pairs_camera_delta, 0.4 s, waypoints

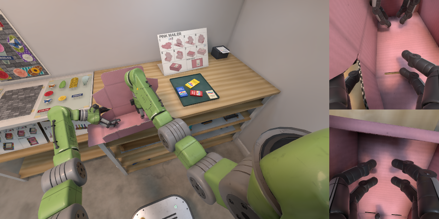R -130 21 781, 1 64 77, 52 66 -55, 25, tips 19 -20 146, 18 21 146, -18 20 146, -18 -20 146. L -284 39 762, 77 6 64, 33 82 -47, 61, tips 18 38 146, 18 -39 147, -18 -38 146, -18 38 146. Base. Head -19 50. Camera 1463, 0 -64 -76

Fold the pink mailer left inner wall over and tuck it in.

R: position x=+0 y=+16 z=+21 rotation rx=-0.6 ry=+0.0 rz=+0.7 grip=+1 thumb thumb_x=-1 thumb_y=-1 thumb_z=+1 index index_x=+0 index_y=+0 index_z=+0 middle middle_x=+0 middle_y=+0 middle_z=+0 ring ring_x=+0 ring_y=+0 ring_z=+0 | L: position x=+0 y=+9 z=+7 rotation rx=+0.2 ry=-0.3 rz=+0.4 grip=-14 thumb thumb_x=+0 thumb_y=+0 thumb_z=+0 index index_x=+0 index_y=+3 index_z=+0 middle middle_x=+0 middle_y=+0 middle_z=+0 ring ring_x=+0 ring_y=+6 ring_z=+1 | base forward=+0 left=+0 turn_left=+0.0 | head pan=+0.1 tilt=+0.0
